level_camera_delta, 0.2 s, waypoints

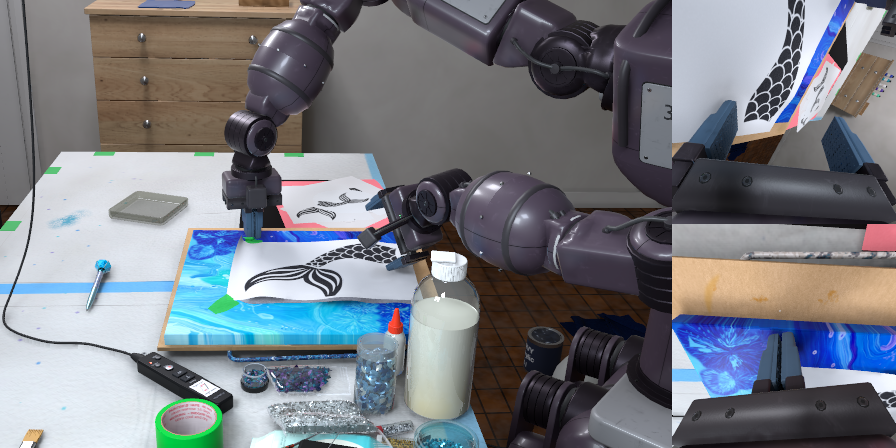R -129 553 1277, 0 100 0, 95 -1 30, 2. L 102 513 1179, -40 64 65, -34 -77 54, 94. Camera 607, 1 39 92, 100 -3 0

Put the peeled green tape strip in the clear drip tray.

R500490500501501500498 L500501500500500500501
